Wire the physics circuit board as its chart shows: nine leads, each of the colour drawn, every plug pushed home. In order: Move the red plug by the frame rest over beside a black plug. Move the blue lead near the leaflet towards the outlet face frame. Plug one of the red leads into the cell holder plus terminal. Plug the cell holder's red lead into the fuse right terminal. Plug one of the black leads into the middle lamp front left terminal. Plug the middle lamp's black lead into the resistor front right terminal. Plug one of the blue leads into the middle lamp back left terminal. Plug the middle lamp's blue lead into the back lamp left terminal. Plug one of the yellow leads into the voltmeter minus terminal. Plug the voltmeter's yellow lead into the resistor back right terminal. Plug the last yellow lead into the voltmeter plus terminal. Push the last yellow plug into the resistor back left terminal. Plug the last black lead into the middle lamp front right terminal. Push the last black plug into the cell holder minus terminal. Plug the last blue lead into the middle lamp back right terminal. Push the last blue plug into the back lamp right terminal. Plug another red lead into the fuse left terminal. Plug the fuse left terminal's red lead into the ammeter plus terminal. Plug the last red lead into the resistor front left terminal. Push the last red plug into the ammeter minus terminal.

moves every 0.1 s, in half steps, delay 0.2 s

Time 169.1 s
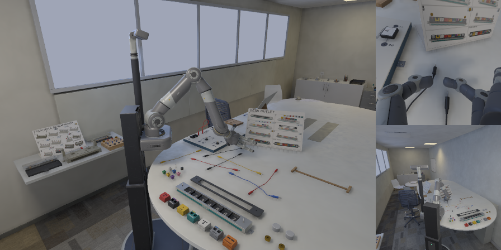C520 R592684636561565545568487427020t500477658i530625657m500520660r470623659e507555633

R507504507497502506500
R513510513495506510500
R516512520493508513500
R516512522490508519500
R517510518488510519500e489502529
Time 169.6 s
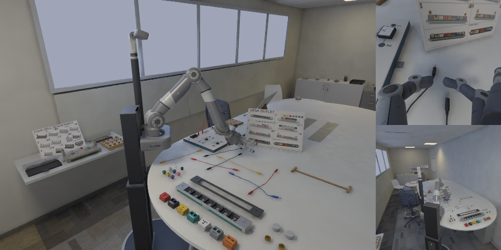C520 R593685638560568543566489426020t500477658i530625657m500520660r470623659e506555635

R517512518488512517500
R516516520488510517500
R515520517491508515500
R511526509
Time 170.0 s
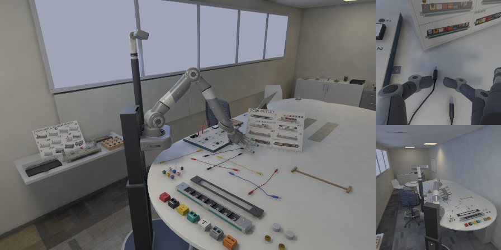C520 R597688642552579533562492422020t500477658i530625657m500520660r470623659e505556640

R506528505498502502500
R500522502
R498512500t500505500m500496500r500502498
R500504498m500495500
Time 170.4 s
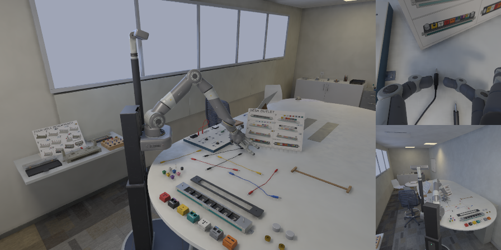C520 R599694644548583528559493420020t500477658i530625657m500520660r470623659e507559643

Rt500505500
Rt500504500m500495500
Rt500504500m500495500
Rm500495500
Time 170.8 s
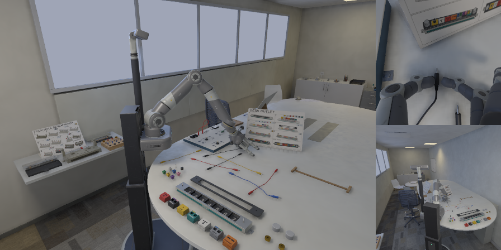C520 R599696644548583528559493420012t500481658i530625657m500516660r470622659e508560643

Rt500504499m500495500
Rt500504499m500495500
Rt500502498i500499501m500496498r500502498
Rt500507495i500495505m500487491r500499501
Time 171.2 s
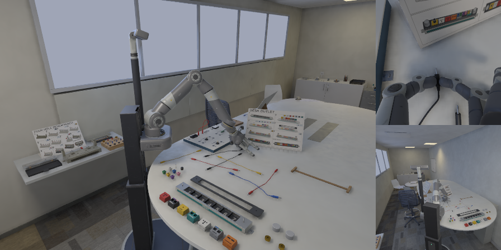C520 R599696644548583528559493420004t500484658i530625657m500512660r470622659e508560643

Rt500512491i500493506m500479484r500495504
Rt500514491i500493506m500477483r500492506
Rt500515491i500490507m500476484r500491507
R500500500i500493505m500483490r500492506
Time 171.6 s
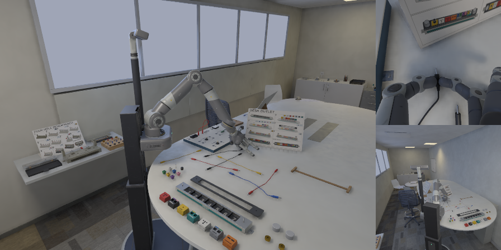C520 R599695644548583528559493420003t500484658i530621660m500511660r470620661e508560643

R500494502i500495504r500492506
R500490502t500512493r500492506
Rt500513493i500501499m500482489
hold
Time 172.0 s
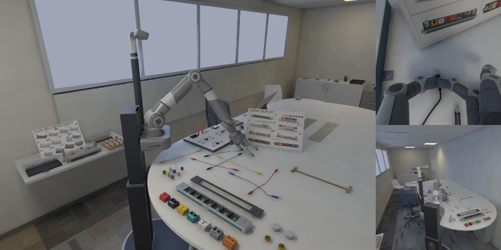C520 R599695644548583527559492420000t500488656i530607671m500505656r470613666e507560643

R500500500500500500500i500499501 B500500500
Rt500511494i500494503m500484491r500499501
Rt500508495i500497502m500488493r500502499
Rt500498498i500507495m500501498r500510493
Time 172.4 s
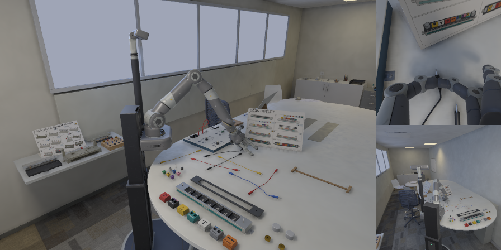C520 R599694644548583527559492420000t500488656i530608670m500505657r470609669e507559643

Rt500489500i500514491m500514502r500517486
Rt500486501i500512491m500518503r500512490
Rt500489502i500511491r500509493
Ri500510492m500508502
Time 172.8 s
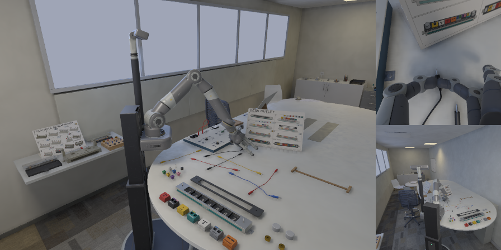C520 R599694644548583527559492420000t500486656i530611668m500508656r470616664e507559643

Rt500498501m500502501
hold
R498488498t500501500m500499500
R496470496
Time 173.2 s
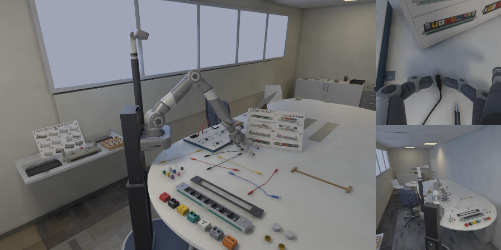C520 R599694644548583528559492420024t500475658i530624658m500523660r470624657e507559643

R478460482
R451460462m500499500
R453462462t500501500
R476462480m500499500
